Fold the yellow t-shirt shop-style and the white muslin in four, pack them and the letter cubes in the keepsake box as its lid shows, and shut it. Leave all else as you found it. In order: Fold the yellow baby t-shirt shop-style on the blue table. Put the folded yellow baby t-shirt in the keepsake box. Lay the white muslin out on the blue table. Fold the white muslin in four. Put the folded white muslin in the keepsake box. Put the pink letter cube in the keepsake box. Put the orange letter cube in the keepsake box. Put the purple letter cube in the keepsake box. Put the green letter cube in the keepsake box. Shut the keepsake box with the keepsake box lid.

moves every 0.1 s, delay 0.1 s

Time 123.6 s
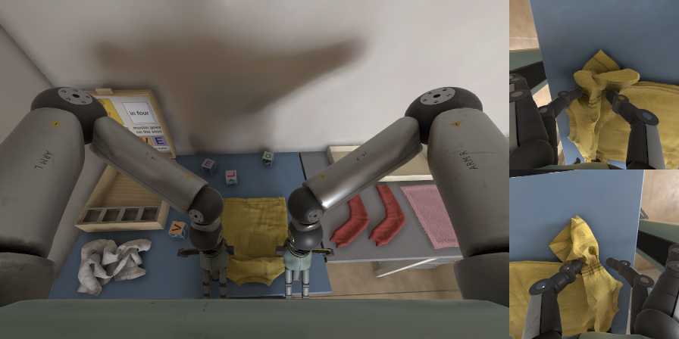C552 R532663282500600493501493400036t500472645i523603629m500526647r477603629e586552318 L477663281501600493499507600036t500527645i523400632m500474647r477398629e423552317 E500552

R501480500498500500500 L499479500497500501500
R500480501498500500500 L500480501498498500500
R501482502498500500500 L500484502499495500500
R502484505 L499486505499493501500
R503485508 L499487507499492501500
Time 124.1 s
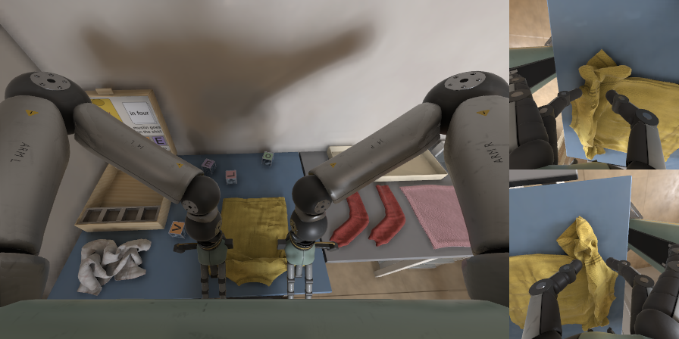C552 R533653284500599489501489401036t500472645i523603629m500526647r477603629e590543316 L477653284500599489491511599036t500527645i523400632m500474647r477397629e420544316 E500552

R505487511 L499489509500492501500
R505487515 L498489511500492501500
R506488517 L497490513500492501500
R508489519e514487492 L497492515500492501500
R509491523e514487492 L496493518500492501500
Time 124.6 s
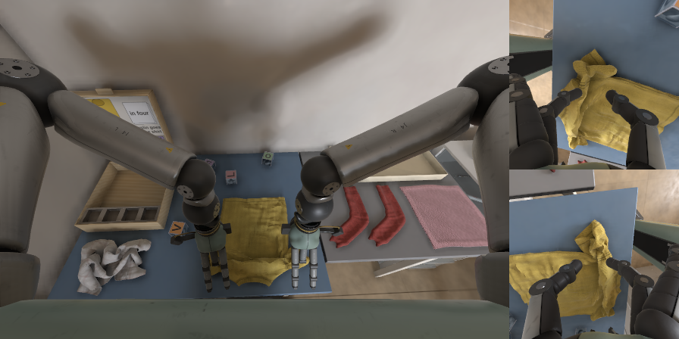C552 R536647293500599489501489401036t500472645i523603629m500526647r477603629e597536313 L476648290500599489477511597036t500527645i523400632m500474647r477397629e415539313 E500552

R510493526 L496494520500492501500
R511494528 L496496521501492501500
R511496527 L496497521501493501500e495495497
R507498516 L497498512e497496498
L499499503500499500500e499499500
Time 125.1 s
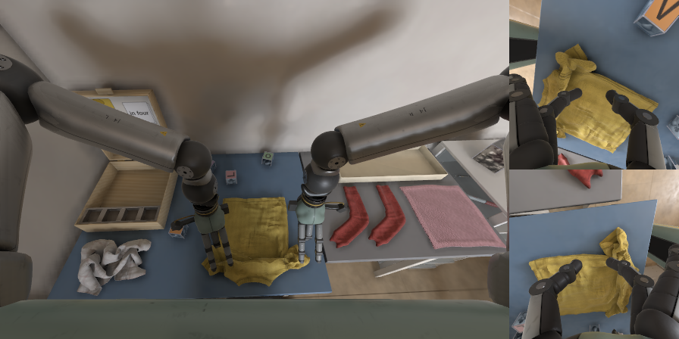C553 R541644306500599489501489401036t500472645i523603629m500526647r477603629e603533309 L473646300500599489465510593036t500527645i523400632m500474647r477397629e411536311 E500552

hold
L500500498
hold
hold
R496499503501496500500t500496500m500504500 L504500496501496500500t500504500m500496500
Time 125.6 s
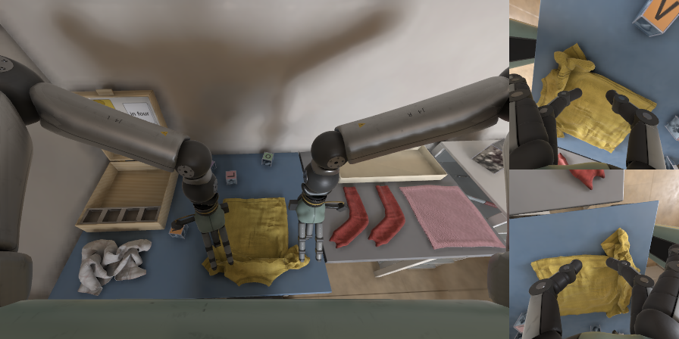C552 R541645306500599489501489401036t500472645i523603629m500526647r477603629e603533309 L474647300500599489465510593036t500527645i523400632m500474647r477397629e411537311 E500552

R489500510501489501500t500493500m500507500 L510501491501490501500t500507500m500493500
R485500514501485501500t500490500m500510500 L513502487502487501500t500510500m500490500
R485501515502484501500t500488500m500511500 L514502486502486501500t500512500m500489500
R485501514502484501500t500487500m500512500 L514502487502486501500t500513500m500488500
R485502513502484501500t500487500m500512500 L514503487502486500500t500513500m500488500
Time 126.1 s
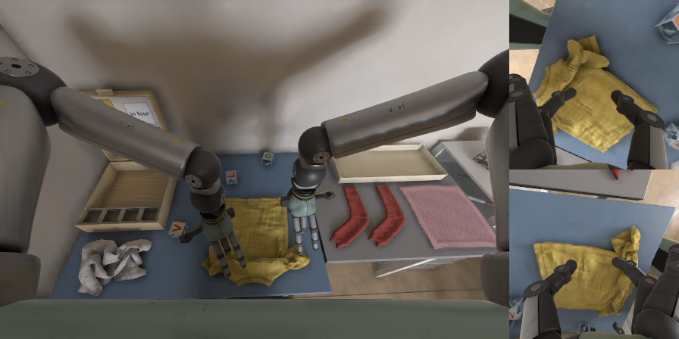C552 R534646313501600492527492404060t500460645i523603629m500538647r477603629e595533313 L480649295500600492444507583061t500539645i523400632m500461647r477397629e418540315 E500552

R486502512502484501500t500487500m500512500 L514503487502485500500t500513500m500488500
R486502512502485501500t500487500m500512500 L513504488502485501500t500513500m500488500e518505506
R486503511502485501500t500487500m500512500 L512504489502486501500t500511500m500490500e520504505
R487504510502484501500t500486500m500512499e483497504 L512504488502486501500
R487504509502484501500t500489500m500509499e483498504 L512504488501486501500
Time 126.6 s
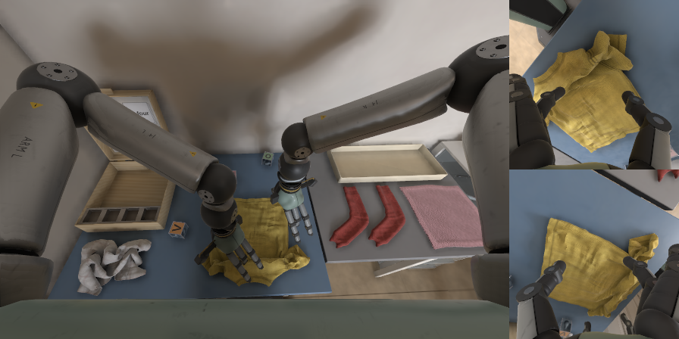C552 R526647320501600496557496418100t500440645i523603629m500558647r477603629e585532316 L488650288501600496422503563093t500556645i523400632m500445647r477397629e429543318 E500552

R486503509502484501500 L511504489501486501500
R486504508501484501500 L511504489502486500500
R487505507501485501500t500499500 L511505489502486500500
R488505506502485501500 L510505490502486501500
R488505506502484501500 L510505490502486501500
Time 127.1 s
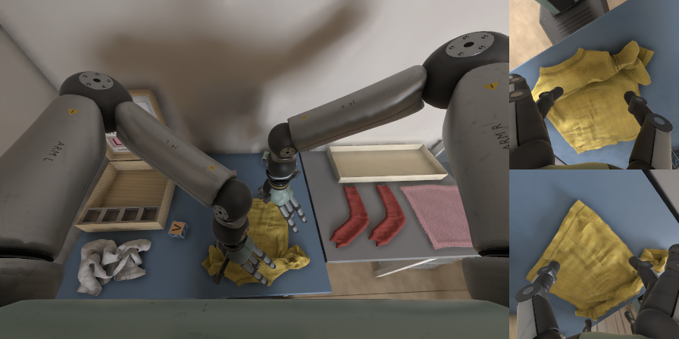C552 R519650325500600499578499438107t500436645i523603629m500561646r477603629e577533317 L494653283500600499408500540095t500557645i523400632m500445647r477397629e439548319 E500552

R487505504501484501500 L509505490501487501500
R487506504501485501500 L509506490501489500500
R488507503501485500500 L509506491501491500500
R488509504500484500500 L508507491500491500500
R488510503500484500500 L507507492500491500500
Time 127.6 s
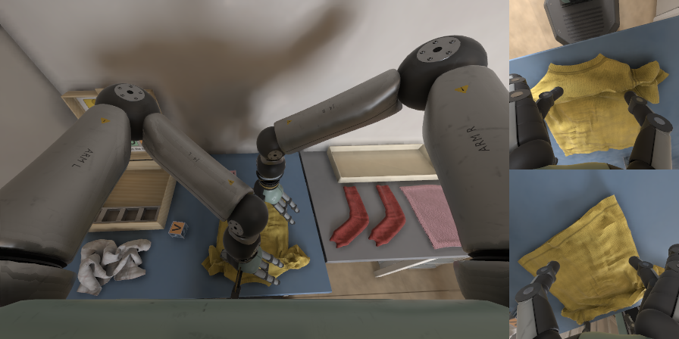C552 R512654327500600500592500462108t500436645i523603629m500561646r477603629e569535319 L498657279500600500402500522095t500557645i523400632m500445647r477397629e448553320 E500552

R488511503500485500500 L507508492500491500500
R488511503500485500500e482506502 L507508492500491500500
R488512502500484500500e481504501 L507508492500491500500
R489513501500484500500 L506509492500491500500
R489514500500485501500e487512501 L506509493500492500500
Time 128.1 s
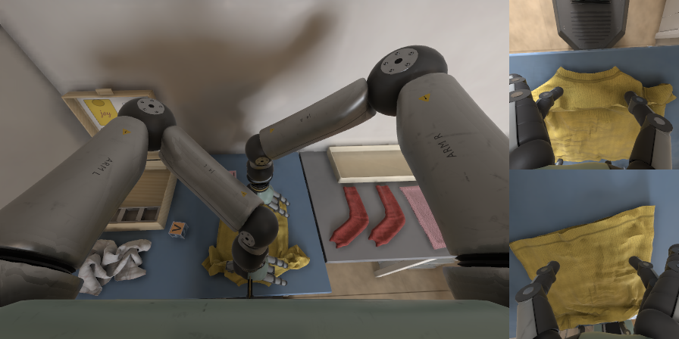C552 R506661329500600499600500491108t500436645i523603629m500561646r477603629e560538320 L502662275499600500400499505095t500557645i523400632m500445647r477397629e454559319 E500552

R492510500501488501500e493511501 L505506494501494500500
Re499509501
hold
R500499499
hold
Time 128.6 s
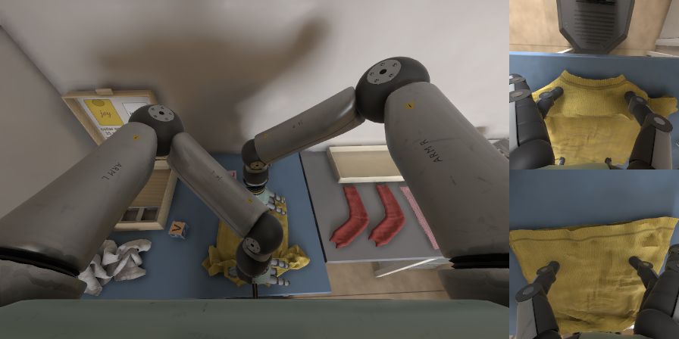C552 R504664329499600500600501501108t500436645i523603629m500561646r477603629e558541320 L503664274499600500400499499095t500557645i523400632m500445647r477397629e456561318 E500552

L500502499
L500506499
L500507499
L500506499
L500505499
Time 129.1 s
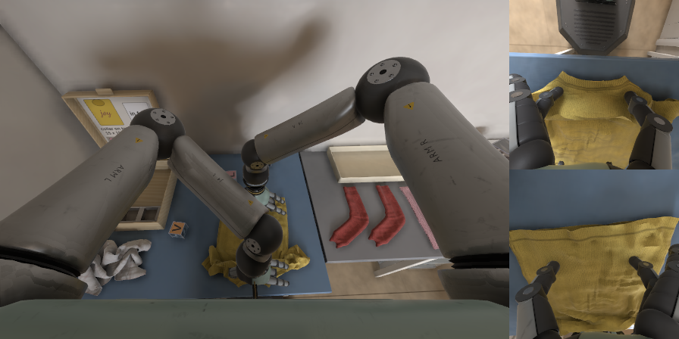C552 R504664329499600500600501501108t500436645i523603629m500561646r477603629e558541320 L504667274499600500400499499095t500557645i523400632m500445647r477397629e456563318 E500552

hold
Lm500499500
Lm500499500
hold
Lt500501499
Lm500498501
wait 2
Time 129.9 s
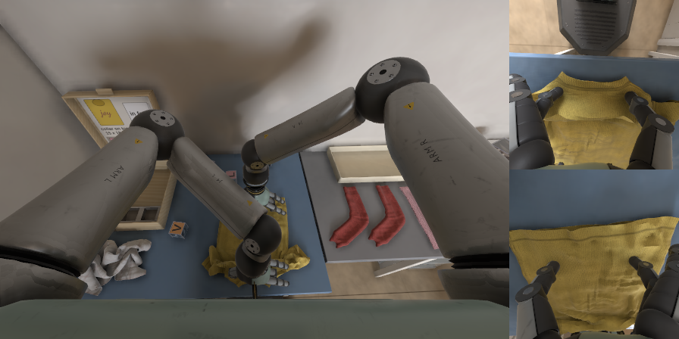C552 R504664329499600500600501501108t500436645i523603629m500561646r477603629e559541320 L504667274500600500400500499096t500558644i523400632m500444647r477397629e456564318 E500552

hold
R500500499 L500501499
R500503499
R500506499
R501506499
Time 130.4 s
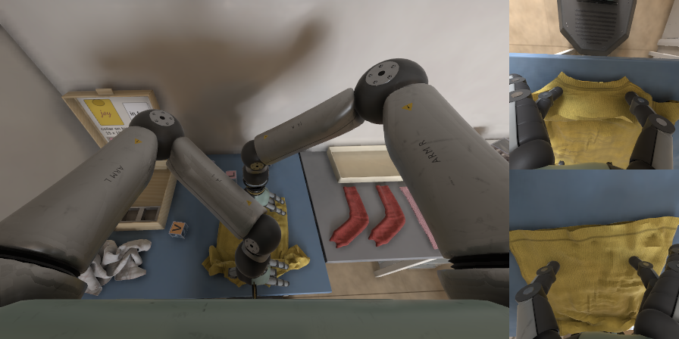C552 R504666329500600500600500501108t500436645i523603629m500561646r477603629e558543320 L504667274500600500400500499097t500558644i523400632m500444647r477397629e456564318 E500552

R500504500
R500502500
R500501500t500499499m500502500 Lt500500501
R500500503t500499500
R500500505t500498500m500503501
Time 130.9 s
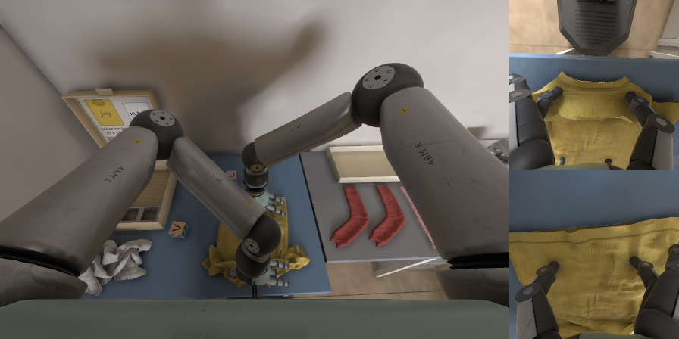C552 R504667330499600500600501501110t500435645i523603629m500563646r477603629e558544320 L504667274500600500400500499097t500558645i523400632m500444647r477397629e456564318 E500552

R500500506t500498500
R500500506t500498500m500502501 Lt500499500
R501500506t500497500m500502500
R500500506t500496500m500503500
R500500506 Lm500500499
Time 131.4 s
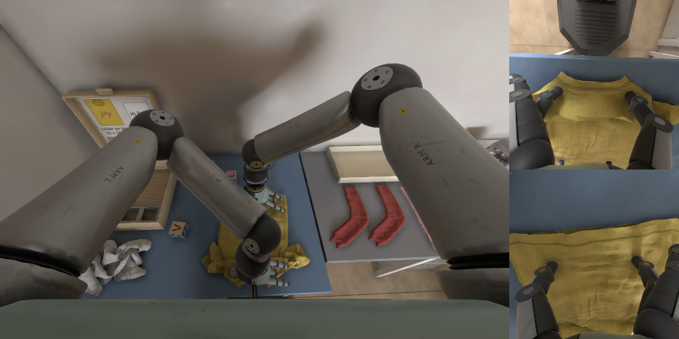C552 R504667334500600500600500501116t500432645i523603629m500566647r477603629e557544320 L504667274500600500400500499097t500558645i523400632m500443647r477397629e456564318 E500552

R500500506t500496499m500504499 Lm500500499
R500500506
R500500505t500496499m500504499 Lm500500501
R500500505m500504500
R500500506t500496500m500504500 Lm500501501
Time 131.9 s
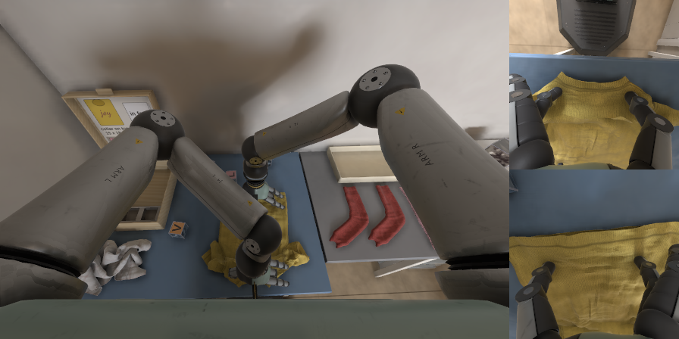C552 R504667337499600500600501501126t500428644i523603629m500571646r477603629e557544320 L504667274500600500400500499097t500558645i523400632m500443646r477397629e456564318 E500552

R500500506
R500500506t500497500m500502500
R500500505t500499501 Lm500501501
R500500504t500501501
Rt500502501
